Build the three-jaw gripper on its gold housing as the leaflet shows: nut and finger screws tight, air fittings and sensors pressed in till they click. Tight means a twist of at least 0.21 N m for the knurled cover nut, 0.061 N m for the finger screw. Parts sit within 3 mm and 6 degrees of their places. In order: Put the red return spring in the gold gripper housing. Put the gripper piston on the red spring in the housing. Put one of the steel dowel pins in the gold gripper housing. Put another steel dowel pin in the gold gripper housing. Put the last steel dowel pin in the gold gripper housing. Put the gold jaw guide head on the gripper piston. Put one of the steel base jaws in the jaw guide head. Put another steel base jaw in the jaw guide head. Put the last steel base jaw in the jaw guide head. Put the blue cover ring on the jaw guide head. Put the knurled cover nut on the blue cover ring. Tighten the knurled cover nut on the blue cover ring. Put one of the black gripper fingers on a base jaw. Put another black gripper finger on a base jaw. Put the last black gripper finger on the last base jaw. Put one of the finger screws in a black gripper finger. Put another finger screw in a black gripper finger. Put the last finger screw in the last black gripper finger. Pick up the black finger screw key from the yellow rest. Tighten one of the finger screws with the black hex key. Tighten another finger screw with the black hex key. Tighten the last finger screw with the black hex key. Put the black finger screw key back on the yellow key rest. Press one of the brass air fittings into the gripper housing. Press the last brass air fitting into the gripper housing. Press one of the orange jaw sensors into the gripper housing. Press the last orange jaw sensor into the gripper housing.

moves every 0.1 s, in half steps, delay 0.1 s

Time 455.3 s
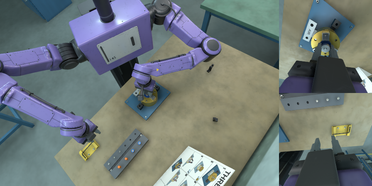C564 R415696286500600500439500421040e355597325 L481705343500600500592500460028e557665375

L497500501500546500500
L498500499500548500500
L498500499500548500500
L500500500500548500500
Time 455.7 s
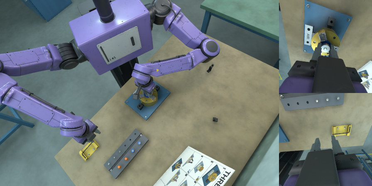C564 R415696286500600500439500421040e355597325 L481705343500600500574500433028e556668376

L500500500500546500500e494520505
L500500500500546500500
L498500499500546500500
L498500499500548500500
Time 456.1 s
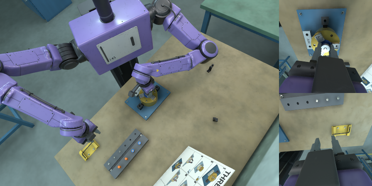C564 R415696286500600500439500421040e355597325 L481705343500600500552500415028e555671377

L500500500500546500500
L500500500500538500500
L500500500500494500500
hold
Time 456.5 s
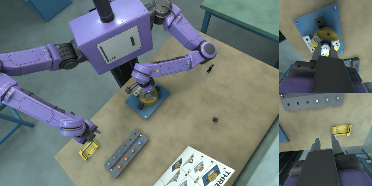C564 R415696286500600500439500421040e355597325 L481705343500600500531500405028e554673377

hold
hold
hold
L500500500500514500500e496510502
